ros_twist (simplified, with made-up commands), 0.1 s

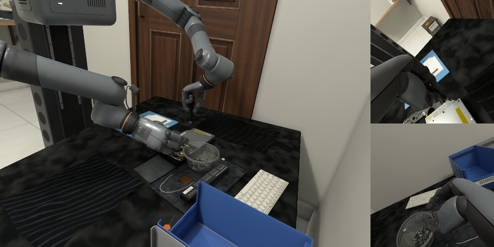R 552 0 627, 30 81 -50, 94 -35 1, 8, tips 17 29 123, 25 63 125, 6 44 75, -13 40 66. L 422 256 613, -3 -4 -100, 100 -6 -3, 8, tips 16 -34 123, 25 -58 124, 6 -59 124, -14 -43 56. Base. Camera 883 -468 960, -50 74 -44, 81 59 7

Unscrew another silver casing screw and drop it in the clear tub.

right_twist: {linear: {x: 0.000, y: 0.000, z: 0.000}, angular: {x: 0.00, y: 0.00, z: 0.00}}
right_gripper: {position: 0.008}
right_thumb: {thumb_x: 0.000, thumb_y: 0.000, thumb_z: 0.000}
right_index: {index_x: 0.000, index_y: 0.000, index_z: 0.000}
right_middle: {middle_x: 0.000, middle_y: 0.000, middle_z: 0.000}
right_ring: {ring_x: 0.000, ring_y: 0.000, ring_z: 0.000}
left_twist: {linear: {x: 0.000, y: 0.000, z: 0.000}, angular: {x: 0.00, y: 0.00, z: 0.00}}
left_gripper: {position: 0.000}
left_thumb: {thumb_x: 0.000, thumb_y: 0.000, thumb_z: 0.000}
left_index: {index_x: 0.000, index_y: 0.000, index_z: 0.000}
left_middle: {middle_x: 0.000, middle_y: 0.000, middle_z: 0.000}
left_ring: {ring_x: 0.000, ring_y: 0.000, ring_z: 0.000}
cmd_vel: {linear: {x: 0.000, y: 0.000}, angular: {z: 0.00}}
